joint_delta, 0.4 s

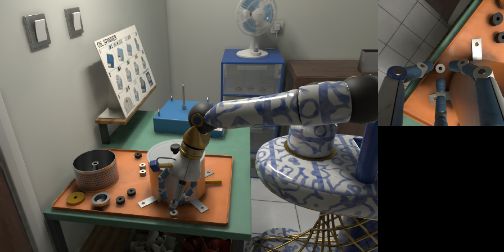R joints -97 68 -83 116 85 58 60, 455 297 66, 33 11 -94, 18 -98 -6, 31, tips 0 -24 146, 21 12 146, -20 11 146. Torso joints 451. Base. Camera 280 899 594, 18 -88 -44, -98 -18 -4

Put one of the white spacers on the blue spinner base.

R502503509505512492491501t500500501i500500500m500500500 B500500500
